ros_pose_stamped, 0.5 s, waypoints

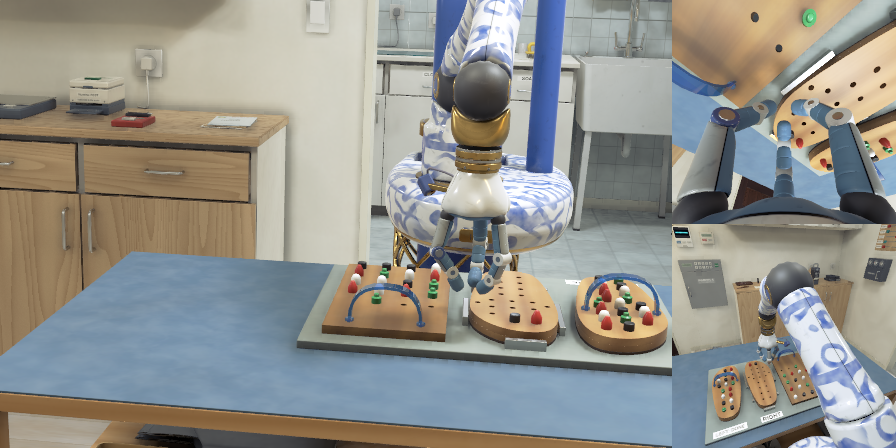R 610 30 877, 1 1 -100, -33 94 0, 21, tips 0 -19 147, 16 9 147, -16 9 146. Base. Camera 1938 19 1269, -96 -13 -24, -14 99 3
pose: {position: {x: 0.6097, y: 0.0303, z: 0.8767}, orientation: {x: -0.170, y: 0.985, z: 0.003, w: 0.006}}
gripper: {position: 0.0207}
thumb: {thumb_x: 0.0000, thumb_y: -0.0185, thumb_z: 0.1466}
index: {index_x: 0.0159, index_y: 0.0089, index_z: 0.1467}
middle: {middle_x: -0.0159, middle_y: 0.0093, middle_z: 0.1464}
base: {forward: 0.0000, left: 0.0000, turn_left: 0.000}

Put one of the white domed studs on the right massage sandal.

pose: {position: {x: 0.5330, y: -0.0966, z: 0.8711}, orientation: {x: -0.143, y: 0.990, z: 0.001, w: 0.002}}
gripper: {position: 0.0209}
thumb: {thumb_x: 0.0000, thumb_y: -0.0188, thumb_z: 0.1466}
index: {index_x: 0.0160, index_y: 0.0091, index_z: 0.1467}
middle: {middle_x: -0.0153, middle_y: 0.0091, middle_z: 0.1464}
